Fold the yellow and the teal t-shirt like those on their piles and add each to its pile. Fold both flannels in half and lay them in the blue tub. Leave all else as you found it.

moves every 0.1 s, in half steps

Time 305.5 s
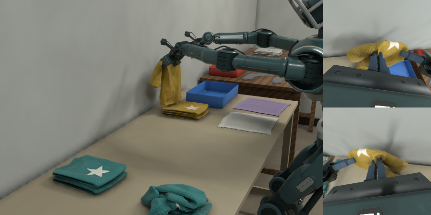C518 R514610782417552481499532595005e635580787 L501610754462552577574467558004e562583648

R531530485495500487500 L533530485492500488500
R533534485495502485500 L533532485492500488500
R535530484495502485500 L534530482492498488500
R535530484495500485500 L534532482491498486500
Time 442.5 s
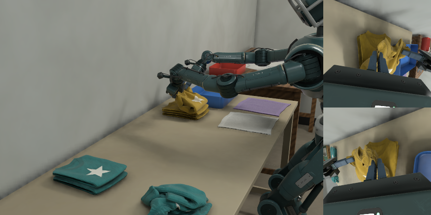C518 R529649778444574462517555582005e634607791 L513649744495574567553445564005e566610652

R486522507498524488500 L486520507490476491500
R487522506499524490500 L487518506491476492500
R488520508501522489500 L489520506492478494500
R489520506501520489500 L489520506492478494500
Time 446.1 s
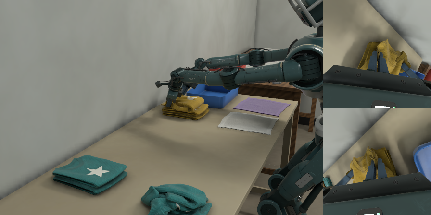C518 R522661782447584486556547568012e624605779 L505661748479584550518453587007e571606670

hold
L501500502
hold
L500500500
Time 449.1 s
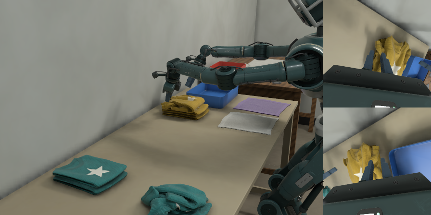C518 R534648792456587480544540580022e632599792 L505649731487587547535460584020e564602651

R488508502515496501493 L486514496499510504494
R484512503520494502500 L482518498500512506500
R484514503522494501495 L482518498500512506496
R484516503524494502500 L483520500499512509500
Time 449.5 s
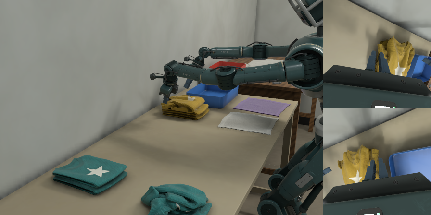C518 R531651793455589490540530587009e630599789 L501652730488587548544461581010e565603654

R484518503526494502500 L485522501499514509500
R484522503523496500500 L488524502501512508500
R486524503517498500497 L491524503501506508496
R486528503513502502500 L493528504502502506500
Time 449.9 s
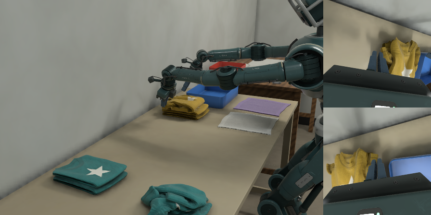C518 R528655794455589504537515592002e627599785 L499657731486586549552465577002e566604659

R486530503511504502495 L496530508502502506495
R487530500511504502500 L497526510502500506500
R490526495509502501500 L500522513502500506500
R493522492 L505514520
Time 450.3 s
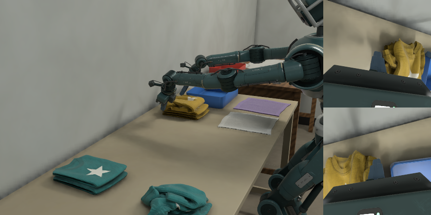C518 R525661793454588512539508592000e625602781 L498662733483585550554466577000e568607661

R494520487499500503500 L509510526503500503500
R493512486494498502500 L512504530
R492504484494498502500 L514502527503500501500
R491498480494496502500 L514498527
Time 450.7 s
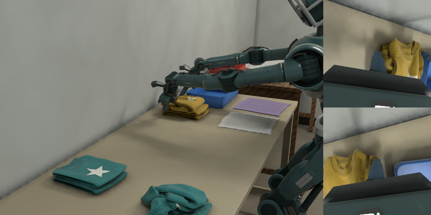C518 R524664790453588509538511592000e623603779 L500664739482584552555465576000e569608664

R491500480492496503500 L513500525502502499500
R491500480492496503500 L513500525502502499500
R493500481494496502500 L510498522503500501500
R493498481494496502500 L512498521503500501500
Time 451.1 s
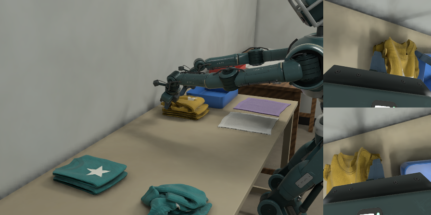C518 R522664786451587504535516592000e623604777 L503663744482583553556464575000e571607668

R494500483494498500500 L510500518502502499500
R496500489 L506500513
L502500506502500499500
hold
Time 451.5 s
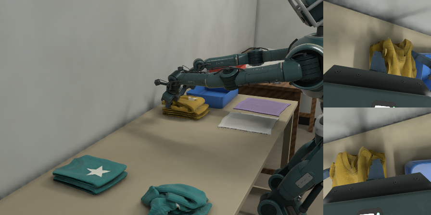C518 R521663784451587501535519592000e622604776 L504663747482582554556463574000e571607669

hold
hold
hold
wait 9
R503492508499498503500 L497494491497500499500
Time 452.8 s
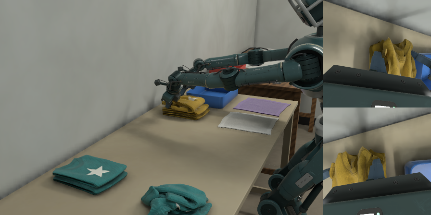C518 R521663784451587501534519592000e622604776 L504663746482582554556463574000e571607669

R507480514497496503500 L492486482
R508470512492496503500 L495474485499500498500
R505464502488494502500 L500466494501500496500
R505462496484492501500 L504462499502502495500
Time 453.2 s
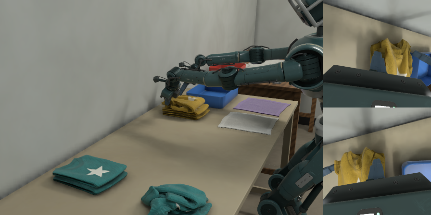C518 R523657786449586493530525592000e624602781 L504657744484583554555462574000e569606666

R504464494480490503500 L507462502504502494500
R501470485480490503500 L512468511506502492500
R497474473482492502500 L516474522506504492500
R495482468483494500500 L518482528504504494500
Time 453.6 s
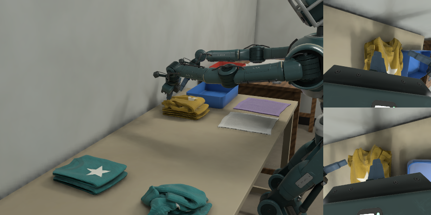C518 R523651782449583478524539589000e625601782 L506651747490581557555456571000e569603666

R493488467485494501500 L521486529504504494500
R494494477492496501500 L513494519
hold
hold
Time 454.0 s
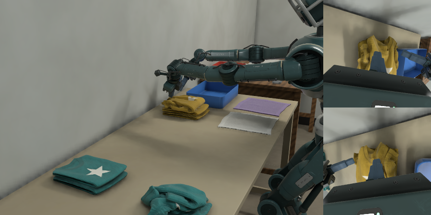C518 R522649778449582472522544587000e623601780 L508650750492581559555454570000e570602669

L500500500
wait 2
R496504493502500499500 L501506504
R491510486504502501500 L503510509
R490514482506502500500 L505512513499498503500
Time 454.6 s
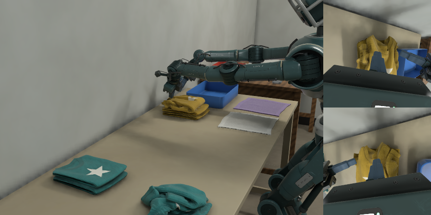C518 R521651776449582474523542588000e623601778 L509651751492581559555454570000e571602671

R491516486506502500500 L501514510
R492518488506502500500 L503518508499498503500
R493522492506504500500 L500520506
R497522497506504500500 L498522501499498503500
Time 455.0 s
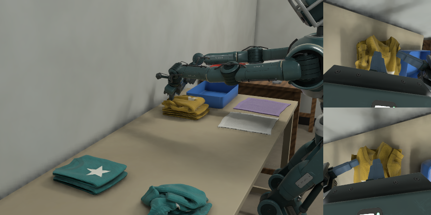C518 R519655774449583479525537589000e621602776 L509655753490581558555456571000e573603674

R499522503508504499500 L498520501497498503500
R500522506508504497500 L494522496497498503500
R503522509506502498500 L494522496
R504522511506502498500 L495522491499500503500
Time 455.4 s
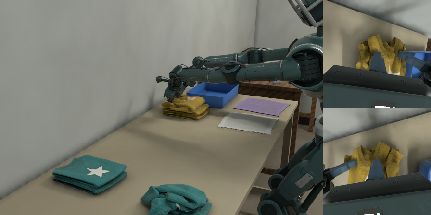C518 R519660775450585485527532591000e621604775 L508660752488582556555458573000e575603677

R505520513 L495518491497498503500
R502512506503502501500 L496512493
R501504504
hold
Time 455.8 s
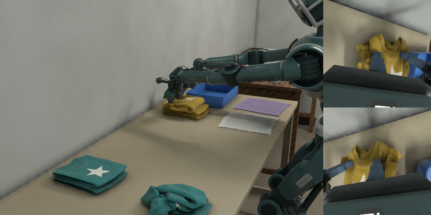C518 R520661777449585486528531591000e622605775 L508661751486582556555460573000e574604675

hold
hold
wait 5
R500486500499500496500 L501490496
R502470499498500494500 L501476496499502498500
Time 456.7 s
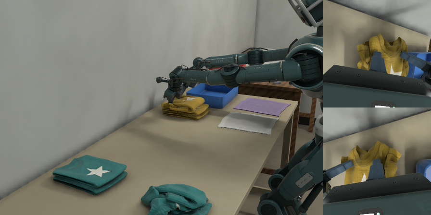C518 R520659777450586486528531591000e621604775 L508660751486582555555460573000e573605674

R503462497498500494500 L502466495499502496500
R507464496498500494500 L508462497497500497500
R511468494497500492500 L511470494496500495500e485486480
R514476491495498491500 L514476493497502492500
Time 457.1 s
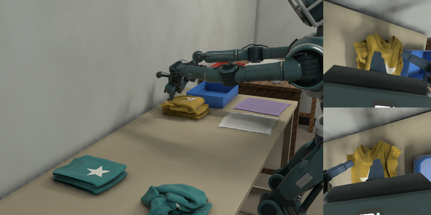C518 R522652776455588484530531590000e621600776 L509653750489584554554459574000e570603670

R525480487493498492500 L526478489496500489500
R538484481492498490500 L540484486494500487500
R544490474490500489500 L549488481494500487500
R547494471489500487500 L552492480494500487500
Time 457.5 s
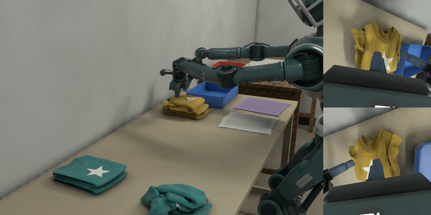C518 R529649771461590478532535588000e625599783 L518650747497586550550458576000e567603662

R549500470491498486500 L552500480491500486500
R549504470493498486500 L553504482489500487500
R547512471493500486500 L551512482489500487500
R542518475493500486500 L544518481491500486500e495504480
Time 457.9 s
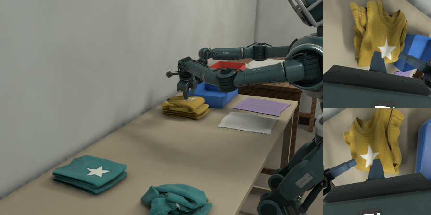C518 R540651765471592473535536586000e630600788 L529651743505590544545459579000e565605655

R531522481494500487500 L535520486492500488500
R521524488495500491500 L522520490493500492500
R516528492496500493500 L516528492
R511534496 L511534494499502496500
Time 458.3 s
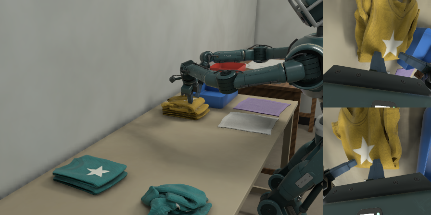C518 R544656762476592470537537585000e631602789 L534657741510591540543460581000e565607653

R506534498 L505536496
R504534501 L503534497499500498500
R503520501499500498500 L501522497
hold
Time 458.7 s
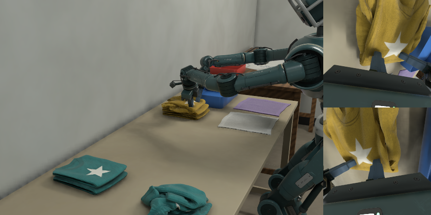C518 R545661762477592470538537585000e632605789 L534662740511591540543459580000e566610653

R500502500
hold
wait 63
R500480500 L499482498
R503460501501500502510 L501460497498500501510
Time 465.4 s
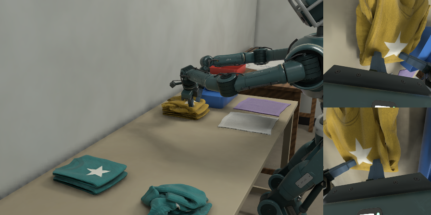C518 R545660762477593470538537585000e632605789 L534661740511591540543459581000e566610653

R507448502501500502506 L502446495498500501506
R514446504502498499507 L506444487496498499509
R528448507501498496500 L509446471493498498500
R542450513502500493507 L514448455493500498511
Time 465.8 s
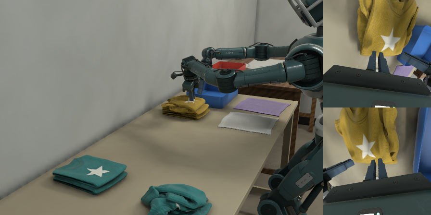C518 R548649763478593470537536585008e634599793 L536649737511592537542462582008e564605649

R556456515502500493500 L520456442491500499500
R564460514502500493506 L522460435489500499505e489474443
R566468513504500492500 L524468435489500499500
R563474510506500492505 L528474435489500499506
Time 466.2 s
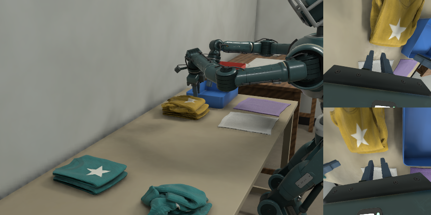C518 R561640766482594472539533586021e643595801 L540640724511594531542467585020e562600637

R564478508508500491500 L531478436490500501500
R567480504508500493506 L533478436489500504505
R566482503508500493500 L535482437488500502500
R566486503508500493504 L536486439490502501505
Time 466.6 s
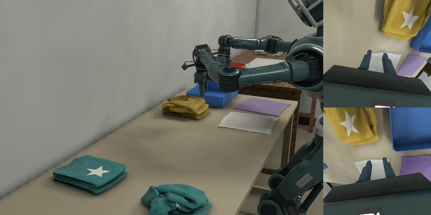C518 R575636767487597478541525588032e651592807 L548636710509597524542475587031e562598626

R563490499508500493500 L535490441490502501500
R564492497506500494504 L536492443490500501504
R560496496506500494500 L535494448492500501500
R552498497504500494500e530486513 L531496454494500500500
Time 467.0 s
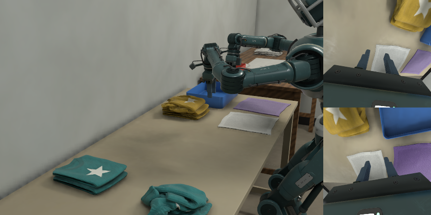C518 R589634767491598483542519589040e659591810 L556634698508598517543481588040e563597616

R529500498503500497500e519492506 L518500473496500501500e505490477
R508498499e503498501 L506500492e502494493
R500500500 Le500496500
hold
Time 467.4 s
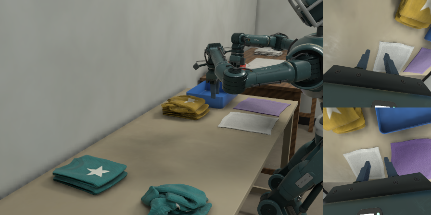C518 R593634767492599485543517589040e662589811 L558634694507599516543483589040e564596613

hold
R500500500
B500501500
B500503500
B500505500
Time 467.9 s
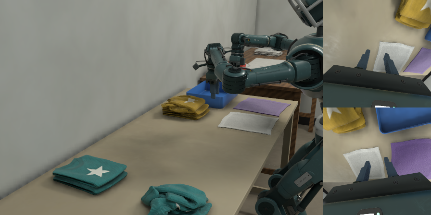C518 R592634766492599485543517589040e661589811 L558634694507599516543483589040e564596613

B500507500
B500508500
B500510500
B500512500
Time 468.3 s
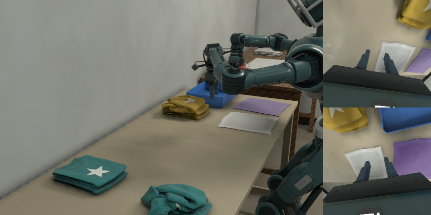C518 R591634763492599485543517589040e660589808 L556634691507599516543483589040e562596610

B500514500
B500516500
B500518500
B500520500
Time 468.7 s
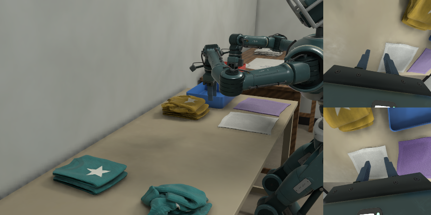C518 R588634757492599485543517589040e657589802 L553634685507599516543483589040e559596604

B500521500
B500522500
B500524500
B499526500
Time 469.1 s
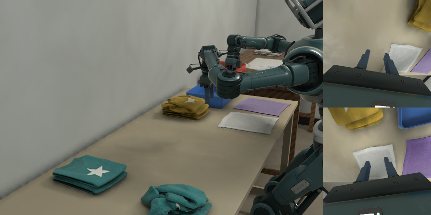C518 R584634748492598485543517589040e653589793 L549634676507599516543483589040e555596595

B499527500
B500529500
B500531500
B500532500
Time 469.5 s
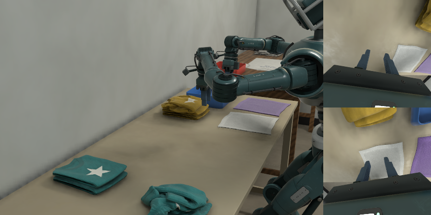C518 R579634737492598485543517589040e648589782 L544634665507599516543483589040e550596584

B500532500
B500533500
B500535500
B500536500
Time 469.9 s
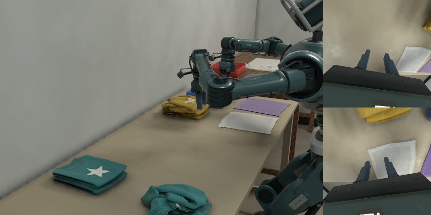C518 R573634724492599485543517589040e641589769 L538634652507599516543483589040e544596571

B500538500
B499538500
B499538500
B500538500
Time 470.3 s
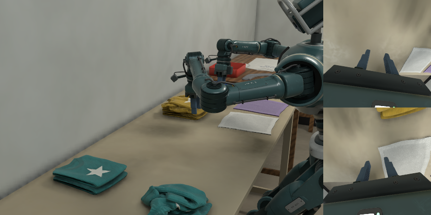C518 R566633709492599485543517589040e635589754 L531634637507598516543483589040e537596556

B500540500
B500541500
B500541501
B500541501
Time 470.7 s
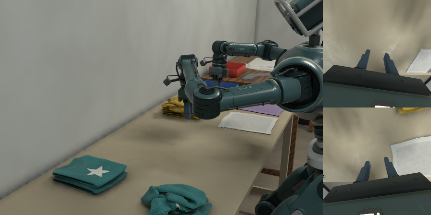C518 R558633693492599485542517589040e627589738 L523634621507598516543483589040e530596540

B500541500
B500541500
B500541500
B499541500
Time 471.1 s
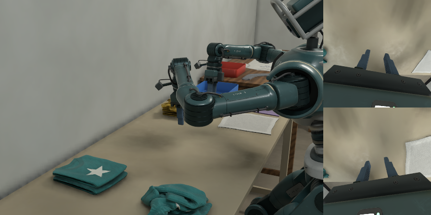C518 R551634678492599485542517589040e619589722 L516634605507599516543483589040e522596524

B499541500
B500541500
B500540500
B500540500
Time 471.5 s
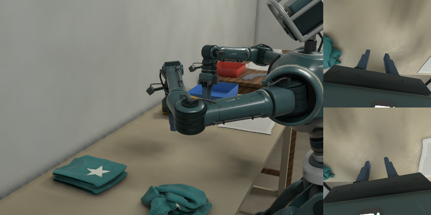C518 R543634661492599485542517589040e612589706 L508634589507598516543483589040e515596508

B500540500
B500540500
B500538500
B500537500
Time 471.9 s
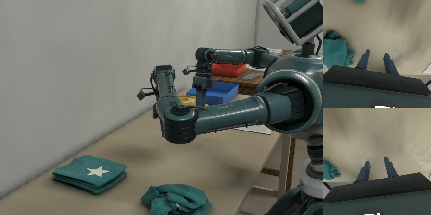C518 R536634646492599485542517589040e605589691 L501634574507598516543483589040e508596493

B500537500
B499536500
B499536500
B500534500
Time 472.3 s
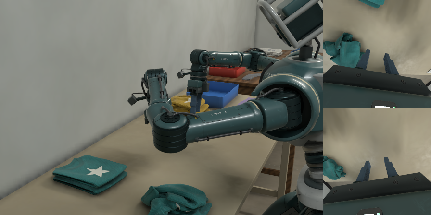C518 R529634632492599485542517589040e598589677 L495634560507599516543483589040e501596478

B500533500
B500532500
B500530500
B500529500
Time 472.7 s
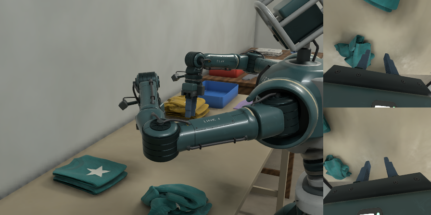C518 R523633619492599485542517589040e592589664 L489634547507598516543483589040e495596466

B500527500
B500526500
B500525500
B500523500
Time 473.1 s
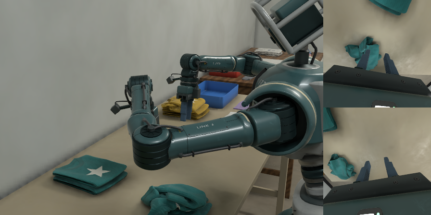C518 R518634609492599485542517589040e587589654 L484634537507599516543483589040e490596456

B500521500
B500519500
B499518500
B499516500
